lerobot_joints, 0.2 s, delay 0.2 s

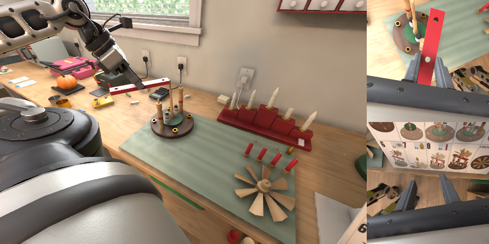R joints 141 98 -120 127 -81 80 -3, 367 -335 1095, 41 28 -87, 57 -82 0, 44. L joints 77 128 -61 121 -63 74 -21, 265 473 1132, 48 -15 -86, -29 -96 0, 27. Torso joints 446. Base. Head 49 41. Camera 96 63 1328, 50 57 -65, 75 -66 0
{"right_j1.pos": 140.9, "right_j2.pos": 98.1, "right_j3.pos": -120.2, "right_j4.pos": 126.8, "right_j5.pos": -81.2, "right_j6.pos": 80.1, "right_j7.pos": -2.9, "right_grip.pos": 40, "left_j1.pos": 77.1, "left_j2.pos": 128.1, "left_j3.pos": -60.8, "left_j4.pos": 120.8, "left_j5.pos": -62.7, "left_j6.pos": 73.6, "left_j7.pos": -20.9, "left_grip.pos": 25, "t1.pos": 446.3, "forward.pos": 0.0, "left.pos": 0.0, "turn_left.pos": 0.0, "pan.pos": 48.7, "tilt.pos": 40.7}

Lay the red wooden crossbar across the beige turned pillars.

{"right_j1.pos": 141.1, "right_j2.pos": 98.0, "right_j3.pos": -120.1, "right_j4.pos": 126.7, "right_j5.pos": -81.0, "right_j6.pos": 80.3, "right_j7.pos": -2.8, "right_grip.pos": 40, "left_j1.pos": 66.1, "left_j2.pos": 117.3, "left_j3.pos": -50.2, "left_j4.pos": 118.3, "left_j5.pos": -75.1, "left_j6.pos": 70.5, "left_j7.pos": 7.2, "left_grip.pos": 16, "t1.pos": 445.0, "forward.pos": -0.2, "left.pos": 0.0, "turn_left.pos": 0.0, "pan.pos": 48.6, "tilt.pos": 40.7}
